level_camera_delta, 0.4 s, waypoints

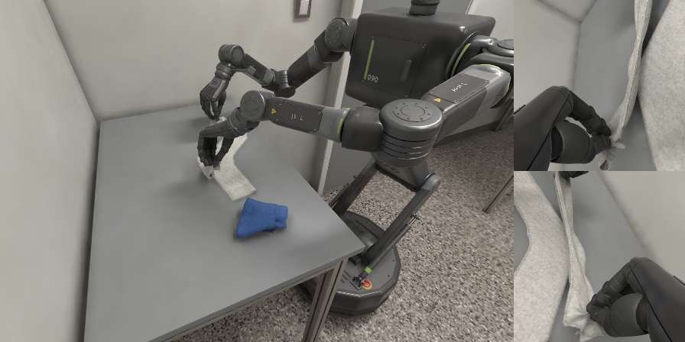R -151 433 871, -8 100 1, -54 -4 -84, 0, tips 13 43 124, 21 47 125, 3 49 126, -13 47 122, -28 49 109. L -123 430 589, -29 92 -25, 78 7 -63, 0, tips 16 -42 125, 21 -55 127, 8 -51 125, -12 -47 122, -28 -49 110. Base. Camera 707, 0 62 78, 100 0 0

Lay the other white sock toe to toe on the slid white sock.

R571548498500500500501t510543472i496475485m503485491r500500500l500500500 L571548498500500500500t507454470i498528486m497513492l500500500 B500500500
